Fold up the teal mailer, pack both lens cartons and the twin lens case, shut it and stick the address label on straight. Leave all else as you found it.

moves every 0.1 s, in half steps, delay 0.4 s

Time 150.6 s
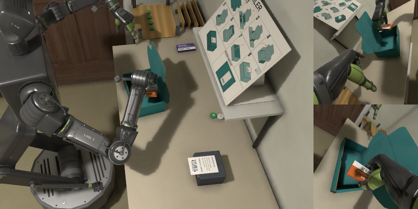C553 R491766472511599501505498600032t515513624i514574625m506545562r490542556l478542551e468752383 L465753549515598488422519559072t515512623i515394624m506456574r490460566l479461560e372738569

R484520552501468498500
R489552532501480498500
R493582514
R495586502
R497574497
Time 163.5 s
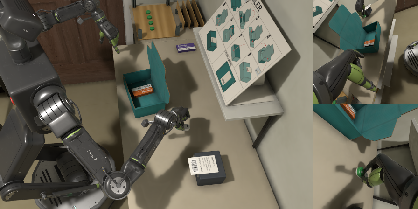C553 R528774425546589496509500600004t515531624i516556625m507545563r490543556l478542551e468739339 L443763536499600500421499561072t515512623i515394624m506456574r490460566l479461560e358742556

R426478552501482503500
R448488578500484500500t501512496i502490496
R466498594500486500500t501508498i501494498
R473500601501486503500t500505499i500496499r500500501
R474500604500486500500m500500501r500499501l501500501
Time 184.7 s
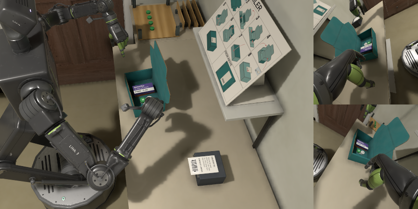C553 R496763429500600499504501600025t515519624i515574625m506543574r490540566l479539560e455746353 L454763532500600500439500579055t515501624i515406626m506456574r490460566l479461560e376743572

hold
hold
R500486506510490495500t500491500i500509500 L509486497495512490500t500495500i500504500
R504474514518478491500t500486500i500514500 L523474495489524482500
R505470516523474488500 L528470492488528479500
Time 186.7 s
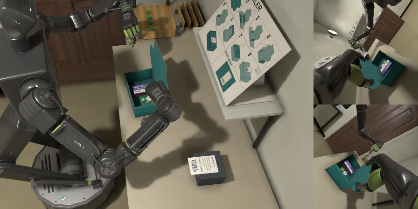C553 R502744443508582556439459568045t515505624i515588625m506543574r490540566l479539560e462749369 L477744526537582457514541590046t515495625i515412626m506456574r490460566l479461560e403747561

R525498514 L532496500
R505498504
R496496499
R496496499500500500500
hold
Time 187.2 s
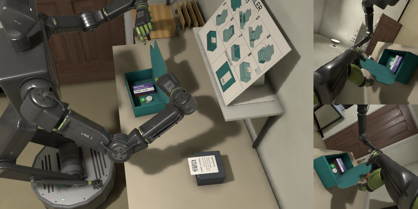C553 R515741452506579562434457562045t515505624i515588625m506543574r490540566l479539560e470743381 L494741526538579451524543587046t515495625i515412626m506456574r490460566l479461560e419739555

L500498500
R499502504 L501500498
R499518516 L506518487
R499536529501500498500 L514536475
R500542534 L520542471501500498500
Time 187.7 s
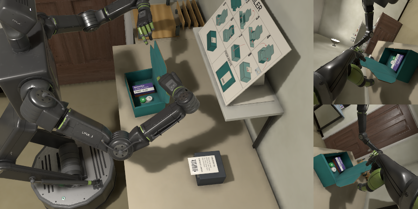C553 R515741452507579561434457562045t515505624i515588625m506543574r490540566l479539560e470743381 L494741526538579452523542588046t515495625i515412626m506456574r490460566l479461560e418739555

R500540532501500498500 L519540474
R500530527 L513530479
R498522518 L507522483501500498500
R497510510 L503510490
hold
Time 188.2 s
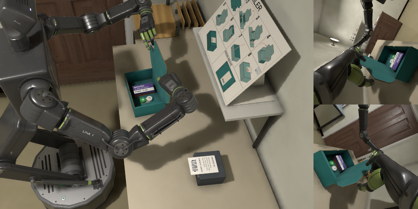C553 R515748459507578562434458562045t515505624i515588625m506543574r490540566l479539560e469746385 L498749521538579452524542588046t515495625i515412626m506456574r490460566l479461560e420742551

Rm500500501 L498498499
hold
R498498499501502498500t500507500i500492500 L496498499500498500500t500495500i500504500
R496500499501514498500t500505500i500494500 L496498499500486500500t500489500i500510500
R494500500500526500500t501516499i501483499m500500498r500501498l500500498 L494498500500472500500t500489500
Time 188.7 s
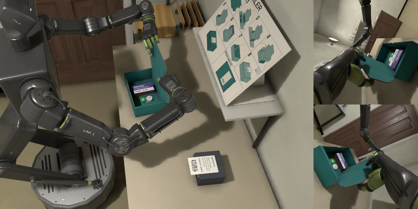C553 R516753462507578562433458561045t515505624i515588625m506543574r490540566l479539560e469747387 L500753518539579452524542588046t515495625i515412626m506456574r490460566l479461560e421743549

R492500499500532500500t502530495i503471495m500500497r500500497l501500497 L492498498498466499500t500498500i500501500
R492500499500534500500t503539490i504463489m500500497r500500497 L492498498498466499500t501486498i501514498m500500498r500500498l500500498
R492498498500532500500t503531490i503471490m500500497r500500497l501501497 L492498499498470499500t503472493i503527493m500500497r500500497l501500497e457524516
R491496495502526501500t502515496i501487496m500500497r500500497 L490498499498474499500t504462489i504537488m500500497
R491498495504524501500t503504500i499498501m500500497l501500498 L490500499498476499500t503475493i503524492m500500497r500500497l501499497
R489498496502526501500t504495502i499506503m500500497r500500497l500500498e475514473 L489498496498476499500t502489498i500509498m500500497r500500497
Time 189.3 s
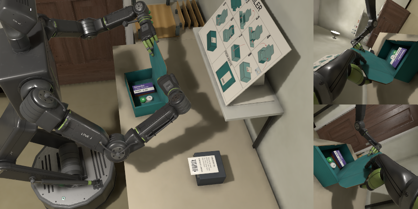C553 R515753462519578559446458573012t515527622i517565623m506543572r490540563l479539558e463754380 L499753518548578460506542591033t514486625i515420626m506456574r490460566l479461560e411751552

R489498496502526501500t504491503i498509503m500500497l500500498e476512471 L488498498498474499500t504499501i500502501m500500497l500500498
R489498496503526499500t504491503i498509503m500500497r500501498 L489500496498472499500t504503501i499498501m500500497r500500497l500500498
R488500498503528499500t503494502i499508502m500501499r500502499l500501499 L489500496498472499500t504505502i499495502m500500497l500500498
R489498501502528501500t501496500i499506501m500500501r500501501l500501501 L491500495498472499500t504506502i498493502m500500497r500499497l500499498
R489498503502528501500t501492500i499512501m500500503r500500503l500500502 L492500493496472499500t504505501i498492502m500499498r500499499
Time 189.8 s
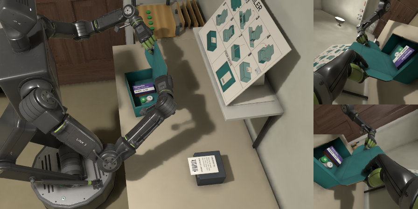C553 R514753461533578553467457584001t513534622i517557622m506544567r490540559l479540554e456758373 L497754518556578472484543589000t513463621i517443622m506456569r490460561l479460555e401756555

R489500503503530499500m500500504r500499504l500499503 L492502493496472499500t503504501i499492502l500499500
R489500503503530499500m500500504l501499503 L492500491498470499500t501504501m500500502r500499502l500500502
R489500503503528499500t501507500i499497500m500500503r500500502 L493500489498470499500t500509501i499489501m500501504r500500503l501500503
R490500505503528499500i499493500m500500502r500500502l500500502 L493500489499472497500t501508501i499489501m500501504r500500503l501501503
R490498505503530499500m500500502 L495500490499472497500t501507500m500500503r500501503
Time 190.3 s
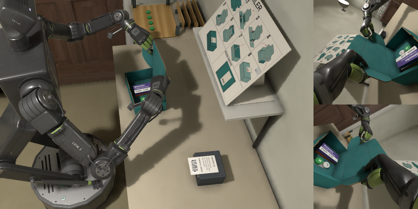C553 R512753461546577545489455589018t514523624i516567624m506544568r490541560l478540555e450763369 L495754517562577486462545581008t514470623i516439624m506456565r490459558l478460553e392760556

R490498505502530501500t501494500i500507500m500500502r500500502l500500502 L497498491499470497500m500500503l500501502
R489498507502528501500t501490500i500511500m500500502r500500502 L495498490498470499500t501492500i499506500r500500502
R492500506503522499500t501489500m500500502 L497498491500478500500m500500502l500500502
Rt502493500l500500501
R497500501t502496500i500504500 L499500496500498500500t501507500i500492500m500500502r500500502l500500502
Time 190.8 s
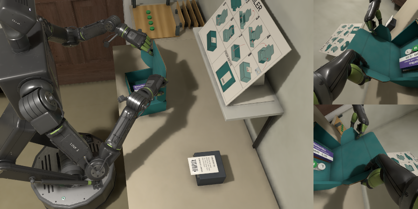C553 R510754461557576532513453587013t514526624i515565625m506543572r490540564l478539558e444769374 L494754516565576502443547567023t514480624i516429625m506456570r490459562l479460556e388766550

Ri500503501 L499500497t501510500m500500502
Rt502500501i500503501 Lt502510499m500500502
R498498499t502502501 Lt502506499r500501501
Rt502503500 Li500498500
Rt502504500 Li500498500
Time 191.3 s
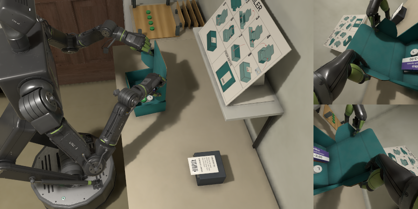C553 R509754462560575526524451584032t514513624i515576625m506543574r490540565l478539560e441773378 L494754515565576510435548559020t514478625i515430625m506457573r490459564l479461559e389769546

Rt502505500 Lt502500501i500498501
Lt502499501i500498501
R497498503500506500500t502504500i500499500 L499498496500494500500t502498501i500498501
R496498507500512500500t502504500i500498500 L499496491501488498500t502497500i500498500
R493496510502516501500t501504500 L497496489499484497500t502496500
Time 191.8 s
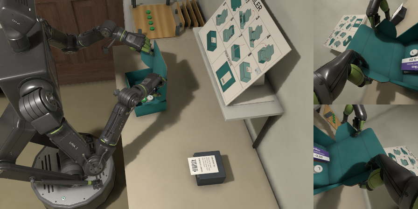C553 R509754462560575526524452584031t515514625i515578626m506543574r490540565l478539560e441773378 L494754515565576510435548559032t515487624i515424625m506457574r490460566l479461559e389769546

R491496510502520501500 L496498486498480499500t501496500
R489496513503522499500 L497498482498478499500t501496500
R488496519503524497500 L499496477499478497500t501496500i499500500
R487498521503518499500t501503499 L502496475499482497500i500501500
R488496524502510501500e498504527 L504496474499490497500t502496500
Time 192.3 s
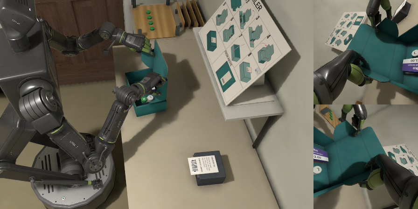C553 R508754463562575521532451581028t516517625i515576626m506543574r490540566l478539560e438776385 L494754514564575515430549552031t515485624i515423626m506457574r490460566l479461559e390773540

R491496522500500500500e513494506 L504496474500500500500
R493498521500492500500e519490491 L506498475500506500500t502496500
R495498522500486500500e521488486 L505498477500514500500
R494496519500482500500t502503500 L504494480498518499500
R481470507504488508500 L488470486492512504500
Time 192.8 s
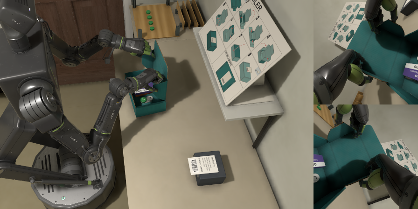C553 R506753468565575513543450575028t515517624i515576626m506543574r490540566l478539560e436778394 L494754508562575523424550541028t515483625i515424626m506457574r490460566l479461559e393777529

R467440492511496518500 L466440489484504510500
R468434475515502526500 L459434504475500513500
R483450461516504530500t500500501 L466450523471498518500
R499470456515504532500t499498500 L478472537468496521500t499502500
R510488455516504535500 L486488544468496521500
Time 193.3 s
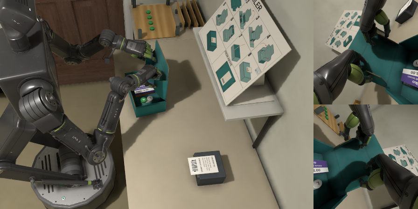C553 R502747472559578523537449578026t516519624i515576626m506543574r490540566l478539560e442774393 L492748503562578512427550546026t516481625i515424626m506457574r490460566l479461559e397774532

R517496453516504535500t499498500 L489496549469496519500
R520498450516504535500 L490498551469496519500e500494513
R520500450515504532500 L490500551469496519500e503494511
R518502449515504532500 L490500551471496520500e502492513
R518502449517504533500 L489500553471496520500
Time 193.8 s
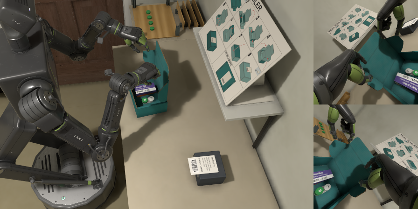C553 R500741462536587533553452570027t516518624i515576626m506543574r490540566l478539560e447771392 L486741510548587492418548531027t516482625i515424626m506457574r490460566l479461559e401770537

R520502452517504533500 L490502551469496519500
R519502454514504534500 L491504549469496519500
R520502456514506534500 L493504548471496520500
R524508465515504532500 L501508542471496520500
R528514477515504532500 L513512533469496519500
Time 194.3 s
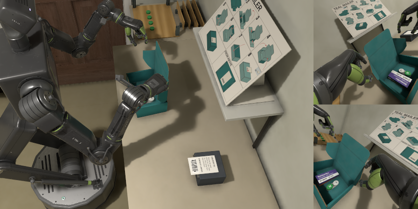C553 R505742449510588546569461561028t515517625i515576626m506543574r490540566l478539560e448770388 L483742524532588467409539514027t515482625i515424626m506457574r490460566l479461559e401768541

R536526499517504533500 L532522519469496519500
R546536521517504533500e513496533 L551536504471498520500
R551542537515504532500e518492543 L564542495471496520500
R551544544515504532500 L568544490469496519500
R549544545516506530500 L565542487471496518500
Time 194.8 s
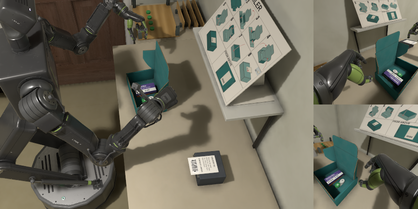C553 R511744440485580559582477553028t515517625i515576626m506543574r490540566l478539560e451768388 L484744534518579442403523501027t515482625i515424626m506457574r490460566l479461559e404765543

R546540542514506530500e523480514 L561540488474496515500
R527526527509504519500e518484497 L538524491484496510500
R510508507 L514506496
L498498499500498500500
hold
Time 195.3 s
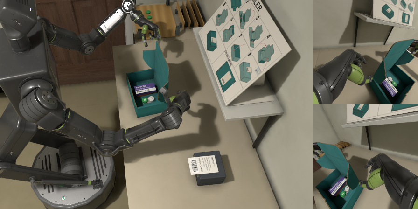C553 R525755452464561571588496548028t515517625i515576626m506543574r490540566l478539560e456764397 L502756532507561421400504495027t515482625i515424626m506457574r490460566l479461559e415760538

Rt500498500i500503500 L498498499t500503500i500497500
R494498505501500498500t500486500i500514500 L498498487t500515500i500486500
R488498511501500496500 L495496471501498496500
R487498508 L494496473
hold
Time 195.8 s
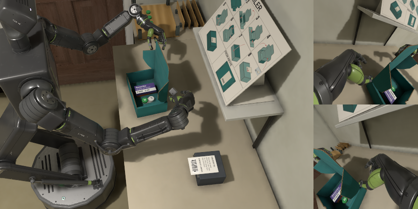C553 R527757454462557573588500547028t515517625i515576626m506543574r490540566l478539560e457763396 L505758531506557418400501493027t515482625i515424626m506457574r490460566l479461559e416760537

hold
hold
R486498506t500503500i500498500 L489498488t500497500i500502500e491506501
R469498511t500511500i500490500e484514491 L479498474t500488500i500511500e482516496
R464496516t500511500e483514482 L476500469e477516499
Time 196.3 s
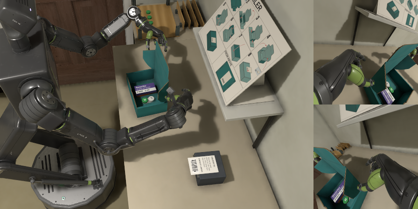C553 R526758456463557573588498547048t515503625i515590626m506543574r490540566l478539560e456765397 L505758527508558419400502492049t515497625i515410626m506457574r490460566l479461559e415762535

R467498517t500510500i500490500e485512489 L481498469t500489500i500510500e477512505
R473498519t500510500i500489500 L487498469t500490500i500512500e485510501
R477500520t500509500i500488500 L493498470t500491500i500512500
R481498521t500509500i500486500 L496498473t500491500i500513500
R485498520t501510500i501486500e497502497 L497498476t501490500i501514500
